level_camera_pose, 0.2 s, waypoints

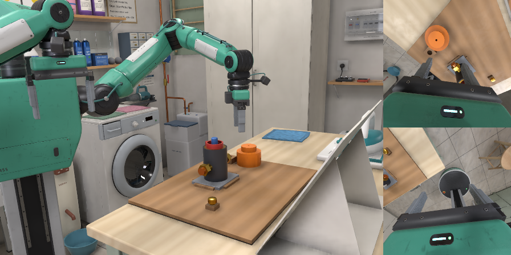R -296 122 746, 0 100 0, -84 0 -55, 110. L 146 251 1059, 0 100 0, 4 0 -100, 74. Camera 413, -1 23 97, 100 5 0
R426530436500600500416500445110 L536563515500600500504500400074

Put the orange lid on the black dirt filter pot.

L545571525500600500523500403074
